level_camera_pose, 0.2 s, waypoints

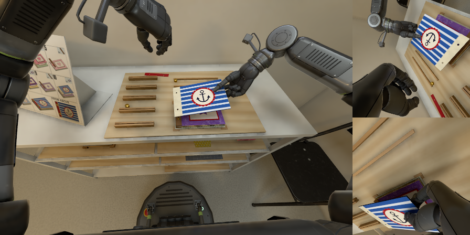R 155 310 341, -90 25 -35, 23 97 11, 0, tips 15 39 124, 23 50 125, 7 51 124, -10 42 56, -22 42 51. L -65 176 375, -18 82 54, -98 -16 -9, 10, tips 15 -35 124, 21 -59 126, 4 -59 125, -12 -60 122, -28 -62 109. Base. Head -3 47. Camera 1271, 1 82 57, 100 -1 0
R539577335410525465523597511000t500500500i500500500m500500500r500500500l500500500 L484544344482582554402484491010t500500500i500500500m500500500r500500500l500500500 B500500500 E500500

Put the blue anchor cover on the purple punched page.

R540581331410524463526597501000t505535481i495481490m498487493r499501500 Li500501499
